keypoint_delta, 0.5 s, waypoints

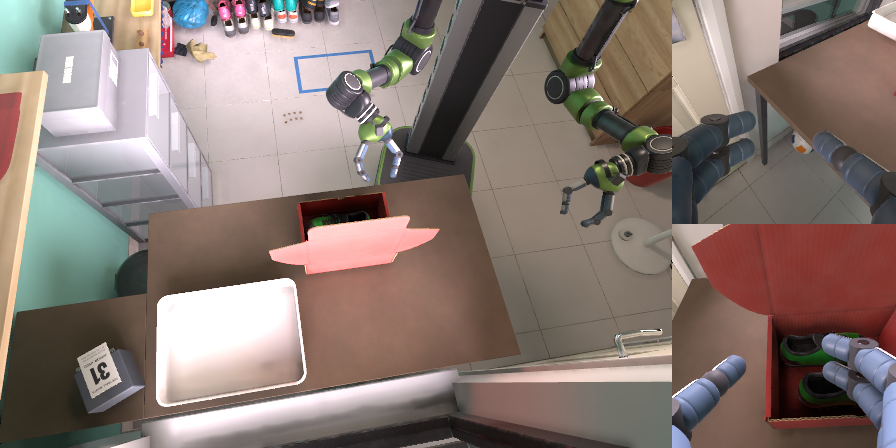R 149 925 526, 14 55 -83, -99 0 -17, 57, tips 0 -38 146, 12 37 147, -12 37 147. L 668 927 411, -47 55 -69, -83 0 56, 43, tips 0 31 145, 12 -29 147, -12 -29 147. Base. Camera 1171, 3 93 38, 100 -3 0

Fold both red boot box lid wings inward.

R497501501496499499505499501t500500500i500500500m500500500 L498499501497501502505501497t500500500i500500500m500500500 B496418530
